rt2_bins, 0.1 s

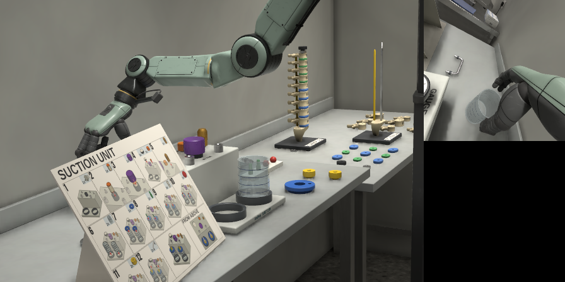R 705 9 123, 0 -1 -100, 60 80 0, 90, tips 20 1 148, 31 110 150, 8 111 150, -13 48 80. Base. Camera -186 1564 568, 35 -91 -22, -93 -35 -4

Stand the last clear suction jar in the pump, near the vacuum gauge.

0 128 128 123 128 128 128 54 128 128 128 128 128 128 128 128 128 128 128 128 128 128 128
